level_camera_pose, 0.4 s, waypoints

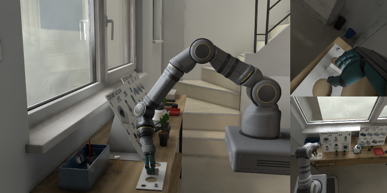R 27 458 1070, 17 98 -2, -14 0 -99, 34, tips 13 16 105, 18 63 105, 3 62 105. Base. Camera 487, 0 18 98, 100 0 0
R507614517517598498486500401034t500500500i500500500m500500500 B500500500

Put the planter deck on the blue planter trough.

R507614517517598498486500401014t502514500i501491501m500491502
